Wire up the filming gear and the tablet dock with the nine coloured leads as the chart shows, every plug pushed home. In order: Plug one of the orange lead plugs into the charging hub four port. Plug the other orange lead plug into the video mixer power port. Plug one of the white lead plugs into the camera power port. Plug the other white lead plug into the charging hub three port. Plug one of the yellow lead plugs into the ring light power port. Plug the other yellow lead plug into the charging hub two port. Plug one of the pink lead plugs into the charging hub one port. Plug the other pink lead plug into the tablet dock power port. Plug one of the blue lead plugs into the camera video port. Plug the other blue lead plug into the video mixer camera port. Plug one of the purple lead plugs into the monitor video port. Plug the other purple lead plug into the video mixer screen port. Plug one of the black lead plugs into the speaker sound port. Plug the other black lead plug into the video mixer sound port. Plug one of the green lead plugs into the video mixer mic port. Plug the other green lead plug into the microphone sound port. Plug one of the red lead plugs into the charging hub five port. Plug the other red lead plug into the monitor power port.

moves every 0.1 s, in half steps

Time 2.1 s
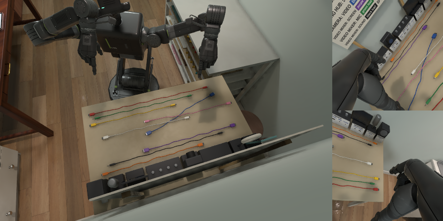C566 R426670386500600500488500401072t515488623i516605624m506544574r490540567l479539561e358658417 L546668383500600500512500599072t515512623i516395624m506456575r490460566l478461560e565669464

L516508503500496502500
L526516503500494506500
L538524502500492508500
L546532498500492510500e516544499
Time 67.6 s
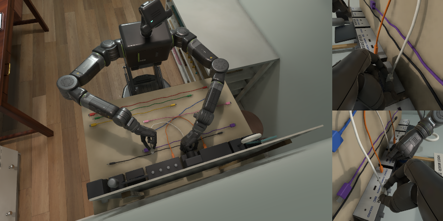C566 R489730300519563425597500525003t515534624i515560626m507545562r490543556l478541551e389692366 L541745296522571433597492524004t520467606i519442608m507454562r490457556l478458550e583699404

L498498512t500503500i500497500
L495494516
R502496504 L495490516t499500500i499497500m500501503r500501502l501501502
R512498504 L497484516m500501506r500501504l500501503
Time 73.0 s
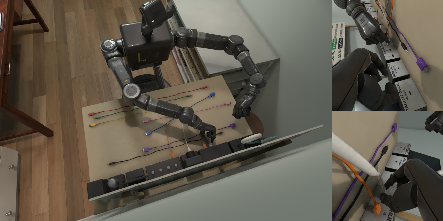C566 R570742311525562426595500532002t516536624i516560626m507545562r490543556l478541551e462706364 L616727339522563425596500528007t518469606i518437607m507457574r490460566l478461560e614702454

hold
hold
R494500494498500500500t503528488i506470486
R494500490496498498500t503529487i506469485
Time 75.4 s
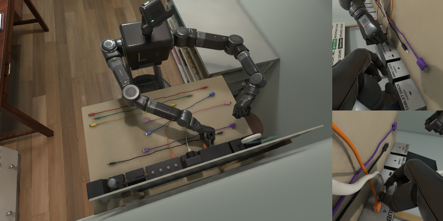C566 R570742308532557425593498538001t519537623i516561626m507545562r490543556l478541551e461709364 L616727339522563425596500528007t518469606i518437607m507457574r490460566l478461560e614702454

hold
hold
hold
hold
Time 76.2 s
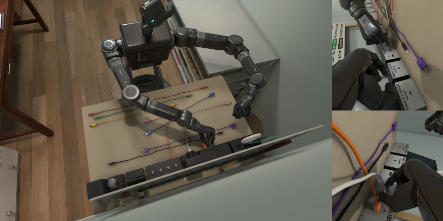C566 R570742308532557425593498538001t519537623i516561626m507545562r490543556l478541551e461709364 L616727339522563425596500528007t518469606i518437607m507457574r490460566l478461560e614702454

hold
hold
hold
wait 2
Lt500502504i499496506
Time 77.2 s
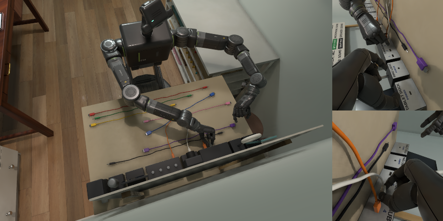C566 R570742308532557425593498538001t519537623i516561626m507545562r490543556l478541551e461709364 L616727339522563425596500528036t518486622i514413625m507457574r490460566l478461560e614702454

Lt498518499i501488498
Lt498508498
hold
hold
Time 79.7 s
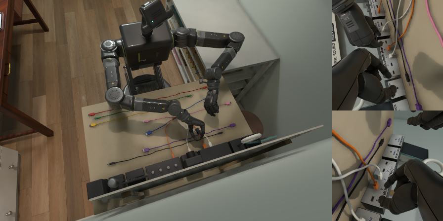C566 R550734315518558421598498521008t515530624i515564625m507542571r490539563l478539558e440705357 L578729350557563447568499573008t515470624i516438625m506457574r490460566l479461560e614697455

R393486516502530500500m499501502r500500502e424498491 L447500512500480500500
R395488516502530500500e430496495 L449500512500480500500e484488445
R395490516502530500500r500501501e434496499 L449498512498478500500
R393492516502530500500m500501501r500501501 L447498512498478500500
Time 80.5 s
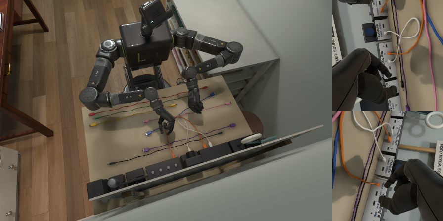C566 R504731321484559421597496478009t515530624i515564625m506543574r490540566l479539559e410705358 L557730355570563466544501590009t515471625i515437626m506457574r490460567l479461560e604693429

R391500514502530502500e439492516 L447500514500480498500
R393498516502530502500e441496518 L449500512500480498500
R393500516504532502500e441500520 L449500512502480500500e443488434
R393498514504532500500e441498524 L449498512502480500500e438478439
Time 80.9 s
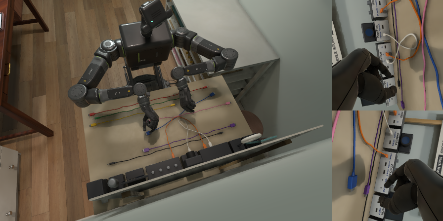C566 R481731324468560427590497457009t515530624i515564625m506543574r490540566l479539559e397704362 L547731358574563476530500595009t515471625i515437626m506457574r490460567l479461560e593691415

R395498514502530502500e441498526 L449500514500480500500e434468443
R393498514502530502500e441498530 L449502514500480500500e430466449
R395500514502530502500e441500534 L451500512500480500500e430468455
R395498514502530502500e440498538 L454500510500480500500e429468461
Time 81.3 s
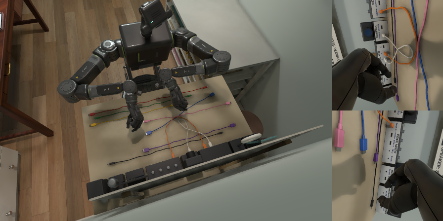C566 R458731327453561436579497439009t515530624i515564625m506543574r490540566l479539559e383704368 L536731361577563488516500599009t515471625i515437626m506457574r490460567l479461560e579684404

R399500514502530502500e442500540 L455502512500482500500e431472465
R401500514502530500500e444500542 L457502512500482500500e435476471
R407500512502528500500 L460502510500482500500e435472477
R413502513502524502500 L460504510500482500500e431470481
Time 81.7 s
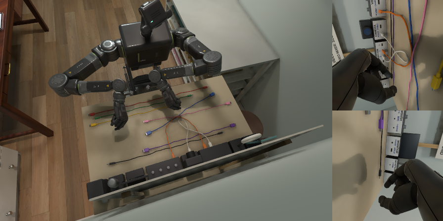C566 R436732330441562449564498423009t515530624i515564625m506543574r490540566l479539559e371703378 L527732363578562498502500600009t515471625i515437626m506457574r490460567l479461560e565679398

R419504513502522502500 L460504510500484502500e434468487
R422506511502524500500 L459504512500484502500e432472489
R424502509502524500500 L461502512500484500500e432478489
R424504511502522500500 L462504510500484500500e436488491
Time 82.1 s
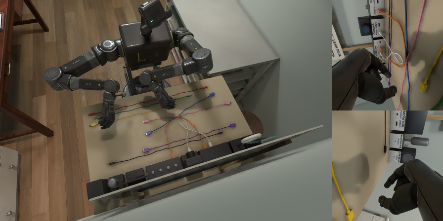C566 R418733332433563460550499414009t515530624i515564625m506543574r490540566l479539559e362704387 L518733365578562508490500599009t515471625i515437626m506457574r490460567l479461560e551673395

R424502511500522500500 L462502510500484500500e436486495
R424504511500522500500 L461504512500482500500e436486497
R432504509500520500500 L464504511500484502500e446492498
R442500508500516502500 L470500509500488502500e452494500
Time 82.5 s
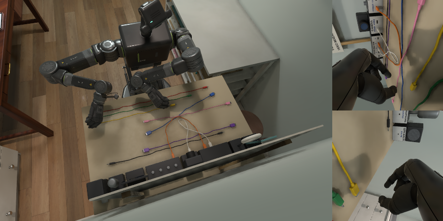C566 R402734334428563471537499407009t515530624i515564625m506543574r490540566l479539559e355704398 L510734367576563517477500597009t515471625i515437626m506457574r490460567l479461560e538670395

R458500508502512502500 L480502507500492500500e466496501
R474500505502508500500 L488502506500494500500e476502499
R490496502
hold
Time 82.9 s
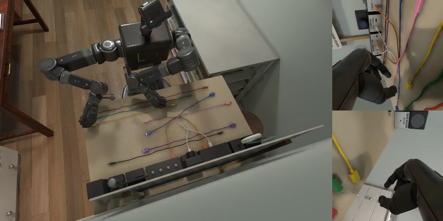C566 R395735335426563477531500405009t515530624i515564625m506543574r490540566l479539559e352704402 L506735368575563521473500596009t515471625i515437626m506457574r490460567l479461560e534669395

hold
hold
R500498502
hold
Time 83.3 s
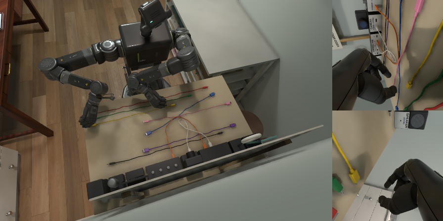C566 R395735335426563476531500405009t515530624i515564625m506543574r490540566l479539559e352704402 L506735368575563521473500596009t515471625i515437626m506457574r490460567l479461560e534669395

L502500502
L506500502
hold
hold
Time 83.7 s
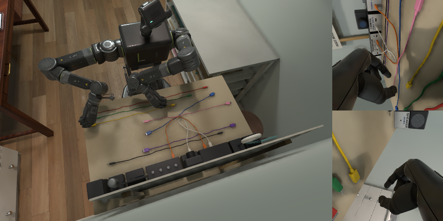C566 R395735335426563476531500405009t515530624i515564625m506543574r490540566l479539559e352704403 L507735368575563521473500596009t515471625i515437626m506457574r490460567l479461560e534669395

hold
B500503500
B500513500
B501526500
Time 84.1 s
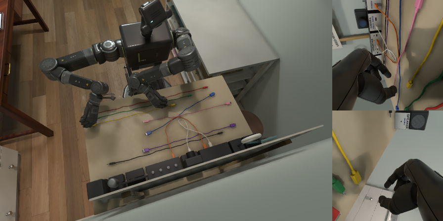C566 R396735335426563477531500405009t515530624i515564625m506543574r490540566l479539559e354704403 L508735369575562521473500596009t515471625i515437626m506457574r490460567l479461560e536669395

B501533500
B501528500
hold
hold
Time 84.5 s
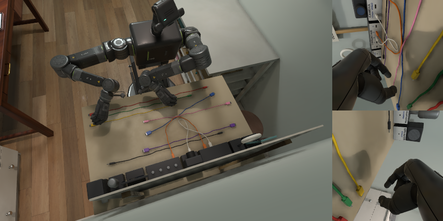C566 R409734339426562476531500405009t515530624i515564625m506543574r490540566l479539559e365704406 L521735372575563521473500596009t515471625i515437626m506457574r490460567l479461560e547669398

hold
hold
hold
hold
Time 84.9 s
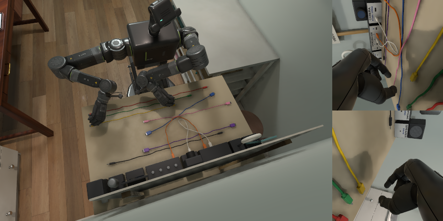C566 R407735338426563476531500405009t515530624i515564625m506543574r490540566l479539559e364704406 L519735371575563521473500596009t515471625i515437626m506457574r490460567l479461560e546669398

hold
hold
Rt500498500i500501500
R502502502t500497500i500502500 L502504502
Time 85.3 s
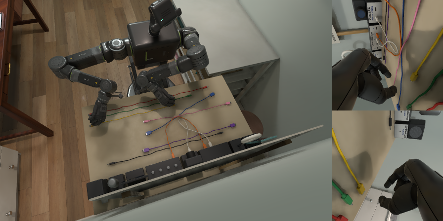C566 R407735338426563476531500405010t515529624i515565625m506543574r490540566l479539559e364704406 L519735371575563521473500596009t515471625i515437626m506457574r490460567l479461560e546669398

R502510504 L502510502
R500522506500502500500 L500522502
R498530506 L496530502
R498534506498504500500e498506502 L496534502e493534486
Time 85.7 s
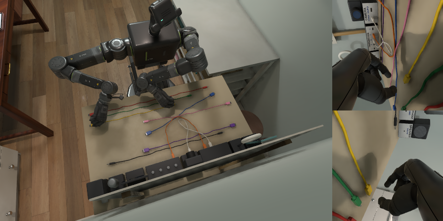C566 R407741339426563477530500404013t515527624i515566625m506544574r490540566l479539559e364705406 L518741371575563521473500596009t515471625i515437626m506457574r490460567l479461560e545672396

R498534506 L498534502
R500530504 L500532502
R500526504 L500528504
R502520502 L500520504
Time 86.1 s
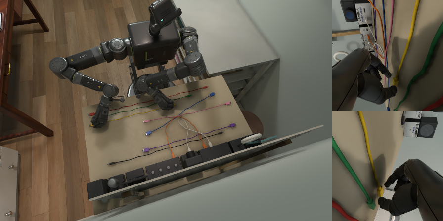C566 R406747339426563478528500404013t515527624i515566625m506544574r490540566l479539559e364706406 L518747371575563521473500596009t515471625i515437626m506457574r490460567l479461560e544678394

R502512502 L502514502e502518494
R502508502 L502508502
L502504502
hold
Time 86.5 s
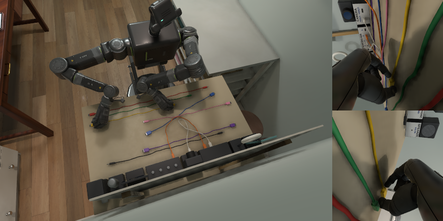C566 R406749339426563478528499404013t515527624i515566625m506544574r490540566l479539559e364706405 L518749372575563521473500596009t515471625i515437626m506457574r490460567l479461560e544681394

Ri500501500
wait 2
Rt501505500i500497500 Lt500494500i500506500
hold
Ri500496500 Li501507500
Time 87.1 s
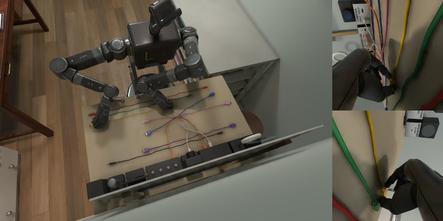C566 R406749339426563478528499404009t514530624i515565625m506544574r490540566l479539559e364706405 L518749371575563521473500596003t515466625i515439626m506457574r490460567l479461560e544681394

Rt501504500i501495500 Lt500495500i501508499
Rt501504500 Lt500495500i501509499
Rt501504500i501494500 Lt500499500i501507499
Rt501504500i501493500 Lt501495498i501509497m500500499r500500499l500500499
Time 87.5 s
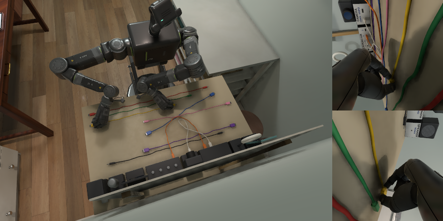C566 R406749339426563477529499404005t515534624i515563626m506544574r490540566l479539559e364706405 L518749371575563521473501596001t514465625i516442627m506457574r490460566l479461560e544681394

Rt500504500i501493499 Lt501490496i502513495m501500497r500500497l500500498
Rt501502499i501494498 Lt502485495i503515494l500500497
Rt501507497i502490496m500500498r500500499l500500499 Lt502486495m500500497r500500497l501500497
Rt501512496i502486495m500500497r500500497l501500497 Lt502486495i503515494m500500497r500500497
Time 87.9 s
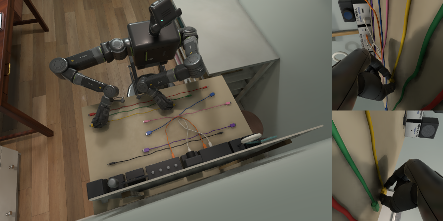C566 R406749339426563477529499404003t515534624i515561626m506544573r490540565l479539559e364706405 L518749371575562521473501596000t515463624i516443626m506456571r490460563l479461557e544681394

Rt501513496 Lm500500497r500500497l501499497
Rm500500497r500500497 Lm500500497r500500497
Ri502486496m500500497r500500497l501500497
R500498504t502512496m500500497 L500498502m500500497r500499497l500500498
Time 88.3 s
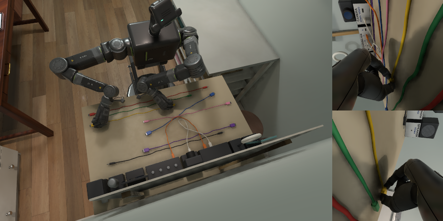C566 R406749339426563477528499404003t515535624i515561626m506544570r490540561l479539555e364706405 L518749371575562521473501596000t515463624i516442626m506456568r490460560l479460554e544681394

R500494504m500500497r500500497 L500494502
R500490502m500500497r500501497l500500498 L500490502
R500484502t501510497i502489496m500500497l500500498 L502486502t501489497i501514496m500500497r499499498l500499499
R502484502t501507498i501493498m500500497r500501498l500501498 L502486504t501493498i500510497l500499499
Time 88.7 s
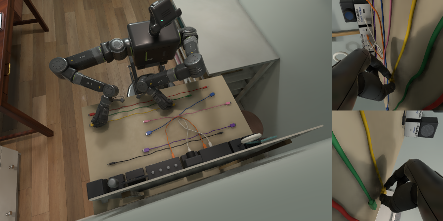C566 R406747339426563478528500404003t515534624i516560626m506544566r490541558l479539553e364706406 L518747371575563521473500596000t515464624i516443626m506456565r490459557l479460552e544680394

Rt501506498i501494498r500501499 Lt501494499i500508498m500499499r499499499
Rr499502500l500501500 Lt502493498r500499500l500499500
Lm500500502r500499501l500500501
Rm500500501
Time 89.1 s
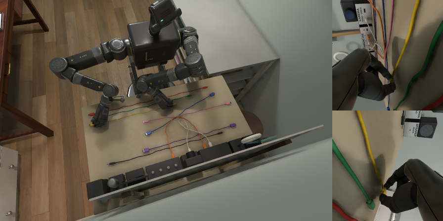C566 R406747339426563478528500404004t515534624i516561626m506544565r490542558l479540553e364706406 L518747372575563521473500596000t515464625i516443626m507456565r490458558l478459552e545679394

hold
hold
R504498502
R506498502
hold
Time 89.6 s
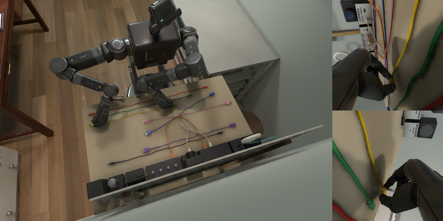C566 R407747339426563478528500404004t515534624i516561626m506544566r490542558l479540553e364706405 L518747372575563521473500596000t515464624i516443626m507456566r490458558l478459553e545679394

hold
hold
R502492502t501508498i501492498 L502494502t501491498i502510497
R502488502t501509498i501491497m500500499l500501500 L502488502t501490497i502511496m500499499
R508480502500494500500m500501498r500500499l500501499 L504482500500506500500m500499498r500499499l500499499
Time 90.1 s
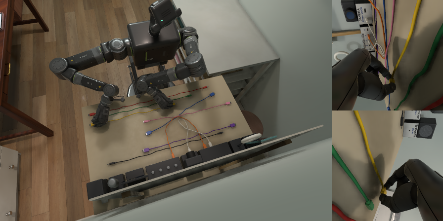C566 R407746339426563478528500404003t515534624i515561626m506544565r490542558l478541553e364706405 L518746372575563521473500596000t515464625i516443626m507456565r490458558l478459553e545679394

R514476503500488500500r500501498 L508476500500514502500r500499498
R522470501500478500500 L514470499500522502500t501489497m500500498e532482507
R530466501500470500500 L520466495498530502500e546486508
R540466500500466500500 L524468493498536500500e562498506
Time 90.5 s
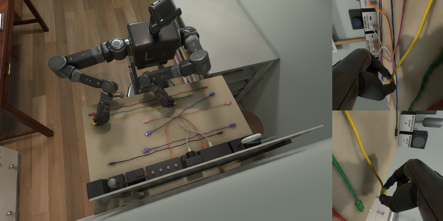C566 R411740339430563467542500409004t515534624i515560625m506545564r490543556l478541552e363705408 L520740370577563509488500599000t515464625i516443626m507455563r490457556l478458552e552675396

R546468498500464498500 L528468491498538500500e561478516
R558468496500462498500 L535468487500538502500e561452532
R568466495498462498500t501511497i502490497m500500499l500500499 L543466484500540502500t502488496i502512496l500500499e572446543
R580468493498462500500t501510497i502491497r500500499 L549468480500540500500t502486495i502514495e588470544
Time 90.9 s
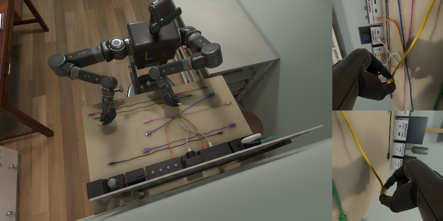C566 R423734337442564450565499424004t515534624i516560625m506545564r490543556l478541552e363704408 L527734366576564487517501599000t515464625i516443626m507455563r490457556l478458552e566668402

R590466490498462500500 L555464476498538500500t502488496i502512496e596478550
R594470490500462498500t501509497i501491497 L559470476498538502500t501487495i502514495e606496556
R594472490500464498500t501510497i501490497 L559472476498538502500t502485495i503516494l501500500e610508562
R598480490500466500500 L561482474498534502500t502483494i503518493
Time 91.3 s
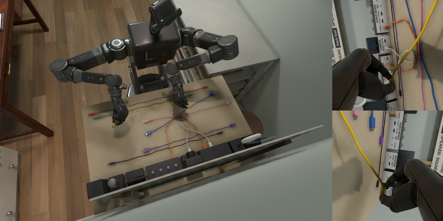C566 R441728334456564437581499442004t515534624i516561625m506545563r490543556l478541551e368703398 L537728361570564468540502591000t515464624i516443626m507455563r490457556l478458551e588666413

R603486486500468500500t501509497i501491497 L563486473498532502500t502481493i503520492
R607494486500470498500e553492434 L565494471500530500500t502479492i503522491
R607496486498472498500 L565496469500530500500
R607496486498472498500 L567498469498530502500t503479492
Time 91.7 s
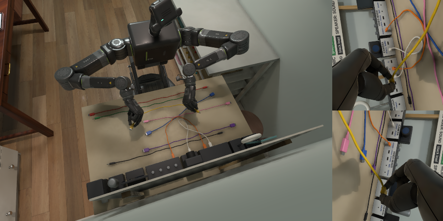C566 R466726330473563427593498464004t515534624i515561625m506545563r490543556l478541551e380702384 L551726353559564451563502578000t515463624i518444626m507455563r490457556l478458551e606671428

R607500486500472500500t501511497i502489497 L569498469498528502500
R609498486500472500500t501513496i502487496 L567498469500528502500
R607496486498472498500t501515495i502485495e570498451 L565498469500530500500
R607498486498472498500t502517494i503483494e570496457 L565498469500530500500t506480492e524508549
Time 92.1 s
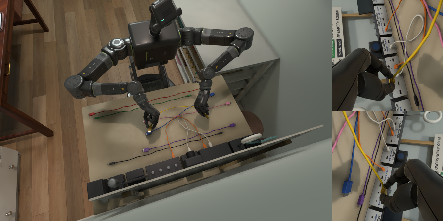C566 R490727327488564424599498484003t515535624i515561625m506545563r490543556l478541551e394702372 L565726345547564440578503563000t513463624i519444626m507455563r490457556l478458551e617678442

R605498486498472498500t502518493i503481493e570496461 L563500471500528502500e515496537
R595498486500476498500t502519493i503480493 L557498472498526502500e507496524
R585500487500478498500 L551504474500524500500e505500514
R579500487498480498500 L547502474498520500500t506483494i501519492e504510502
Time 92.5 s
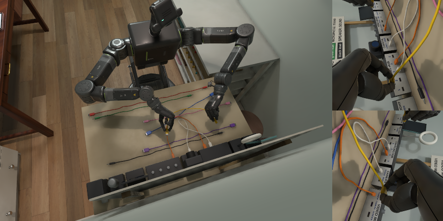C566 R512727324503563423600498502003t515535624i515560626m506545563r490543556l478541551e409701365 L578727338534565432588504547000t514463624i519443626m507455563r490457556l478458551e619677448

R575504489498482500500 L545506476498518500500t505489497i499513495r500500499e512536500
R575504489500482500500 L545512478500518500500t505491497i497512495e518562495
R576504489500484498500t502517494i503482493 L545516478500518500500t505490497i496513495
R576506489500484498500t503519493i504480492 L545516478500518500500t505486495
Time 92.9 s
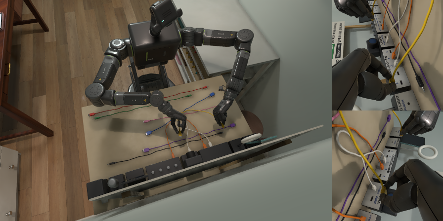C566 R526728321511563423599498513003t515535624i515560626m506545563r490543556l478541551e421701361 L586729333526565428593504537000t517464625i516444626m507455563r490457556l478458551e622688448

R576504489498484498500t502514495i503485494 L545514476498518500500t502483494i502514495
R574504491498484498500t502515495i503484494 L543516478498518500500t500488496i501509497
R566504491500486500500t502517494i502482493 L539516480498516500500t499490497
R552504492500488500500t502519493i502480493 L531510483498512500500
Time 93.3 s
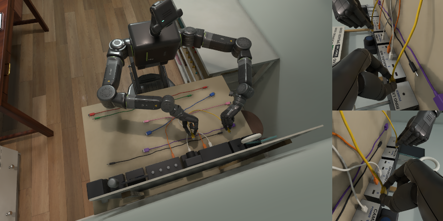C566 R545730318521563425597498525003t515535624i516560626m506545563r490543556l478541551e435702359 L597734328515564425597505524000t518464624i516443626m507455563r490457556l478458551e622699444

R536500495498492498500t502518494i502482494 L518506489498508500500i502511497
R518500499t502516495i502484495 L508502494500504498500
R506498500500498498500t502509497i502490496 L502498498
Rt502508498i502491497
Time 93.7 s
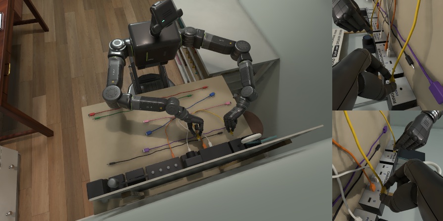C566 R551730317524563426596497528003t515535624i515561626m506545563r490543556l478541551e440702359 L600735326512564424598505520000t518464624i516443627m507455563r490457556l478458551e622701442

R498496502
Rt501509497
hold
hold
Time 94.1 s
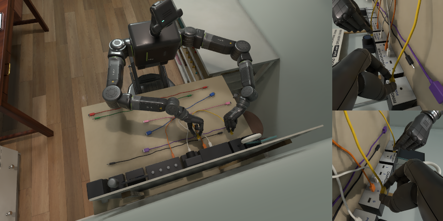C566 R551730317524563426596497529003t516535624i516561626m506545563r490543556l478541551e440702359 L600735326513564424598505520000t518464625i516443627m507455563r490457556l478458551e622701442

R494498502 L496496502
L494496502t499490497i501511496
hold
hold
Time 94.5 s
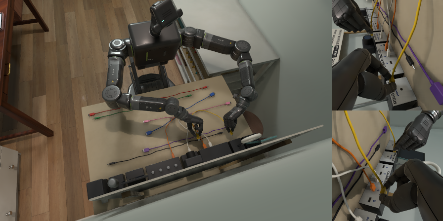C566 R550730317524563426596497529003t516535624i516561626m506545563r490543556l478541551e439702359 L600735326513564424598505520000t517464625i516443626m507455563r490457556l478458551e622701442

hold
hold
L498504500500502498500
L500512500500504496500
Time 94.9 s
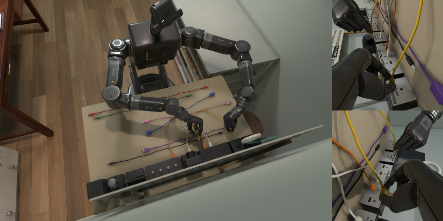C566 R550730317524563426596497529003t516535624i516561626m506545563r490543556l478541551e439702359 L600735326513564424598504520000t516464625i516443626m507455563r490457556l478458551e622701442

L500522498500504494500
L502528496500506494500e493508484
L500526494500506494500
L500516492
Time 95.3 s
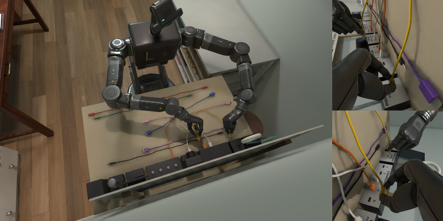C566 R550730317524563426596497529003t516535624i516561626m506545563r490543556l478541551e439702359 L600741324512563424599500516000t516464625i516443626m507455563r490457556l478458551e621702440

L498510494
L500500496500500498500
hold
L498496500
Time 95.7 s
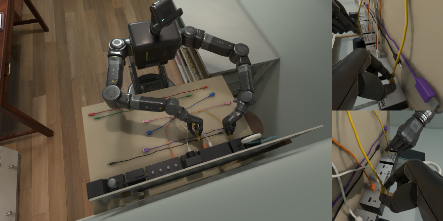C566 R550730317524563426596497529003t516535624i516561626m506545563r490543556l478541551e440702359 L601743323513564424599499515000t516464625i516443626m507455563r490457556l478458551e620703438

hold
Lt499489496
hold
L498496500500498498500
